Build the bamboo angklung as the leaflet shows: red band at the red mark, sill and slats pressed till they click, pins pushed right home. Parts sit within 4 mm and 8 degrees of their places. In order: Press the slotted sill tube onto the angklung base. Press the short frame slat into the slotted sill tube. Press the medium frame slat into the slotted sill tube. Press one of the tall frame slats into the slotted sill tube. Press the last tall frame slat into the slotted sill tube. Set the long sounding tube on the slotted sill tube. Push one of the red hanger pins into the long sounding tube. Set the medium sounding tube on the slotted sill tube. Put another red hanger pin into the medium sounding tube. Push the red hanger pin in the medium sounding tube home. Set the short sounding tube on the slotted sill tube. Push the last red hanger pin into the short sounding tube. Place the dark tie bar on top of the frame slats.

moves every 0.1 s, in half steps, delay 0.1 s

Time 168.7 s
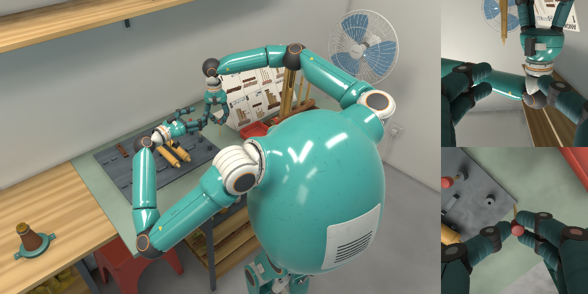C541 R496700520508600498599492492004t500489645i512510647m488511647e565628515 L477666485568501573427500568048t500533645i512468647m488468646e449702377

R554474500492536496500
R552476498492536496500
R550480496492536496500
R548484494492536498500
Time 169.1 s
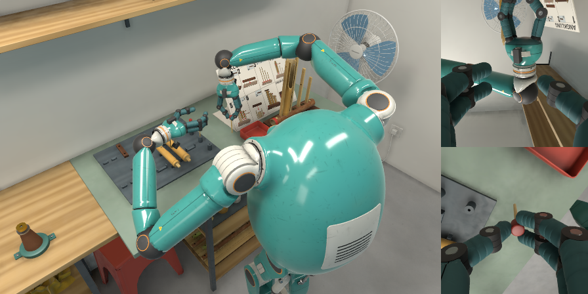C541 R509694519508599490593489465004t500489645i512510647m488511647e577623521 L477667485568501573427500568048t500533645i512468647m488468646e449702377

R546488494492536498500
R544490494490536498500
R542492494490536498500
R542494492488536498500
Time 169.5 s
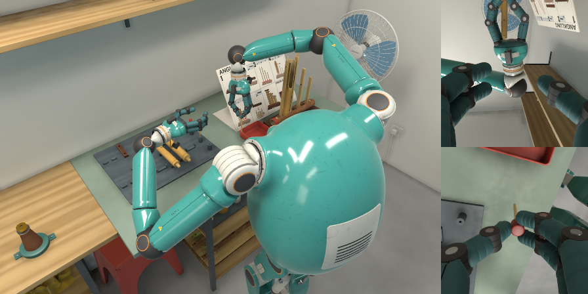C541 R519691518505598481580485442004t500489645i512510647m488511647e589619525 L477667485568501573427500568048t500533645i512468647m488468646e449702377

R540494492488536500500
R540496494488536500500
R538498494488534498500
R536500496488534498500e550494504
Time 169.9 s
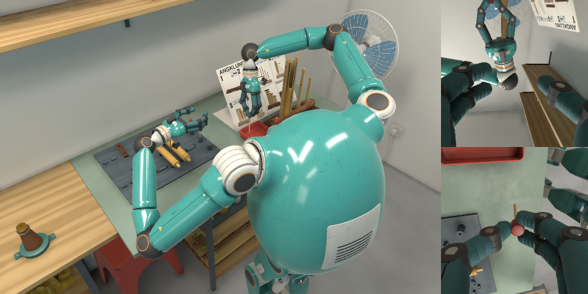C541 R528690516499596472561479423004t500489645i512510647m488511647e601618528 L477667485568501573427500568048t500533645i512468647m488468646e449702377

R536500496486534498500e552494504
R536498498486534498500
R536500498486534498500
R536498498484534498500
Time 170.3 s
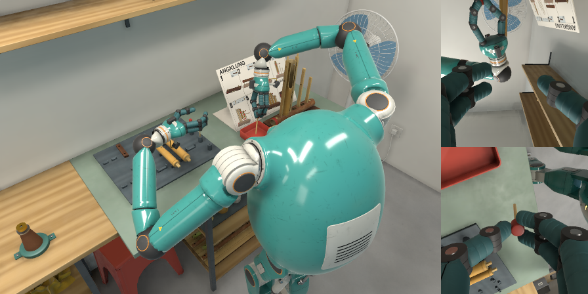C541 R535690515492593464538470413004t500489645i512510647m488511647e612618529 L477667485568501573427500568048t500533645i512468647m488468646e449702377

R536502500484534498500
R534500502484532498500
R534498504484532498500
R534500504482534498500
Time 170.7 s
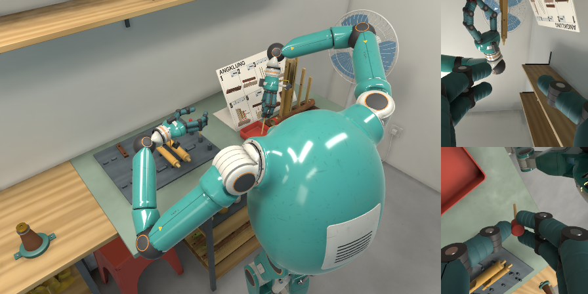C541 R543690514483589457515459410004t500489645i512510647m488511647e624619529 L477667485568501573427500568048t500533645i512468647m488468646e449702377

R534500506482532496500
R534498508482532496500
R532496510482532496500
R534496510480532496500
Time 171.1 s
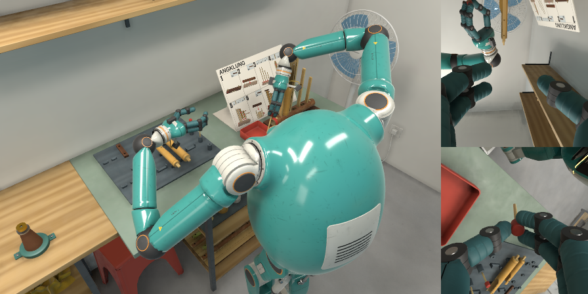C541 R550689515473583451491447415004t500489645i512510647m488511647e636620527 L477667485568501573427500568048t500533645i512468647m488468646e449702377

R534496512480530494500
R534494514480530494500
R534492514480530494500
R534492516478530494500
